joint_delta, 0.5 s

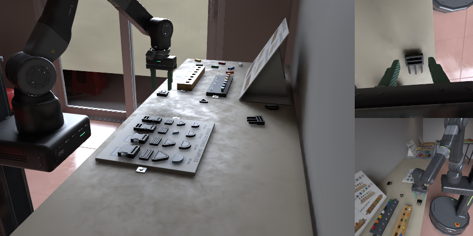R joints -57 39 93 0 48 -28, 367 358 41, 0 -1 -100, -100 8 0, 55. Torso joints 395. Base. Camera 737 -823 457, -23 88 -41, 97 25 0

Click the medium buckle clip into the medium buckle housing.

R499510500503487492500 B500500500
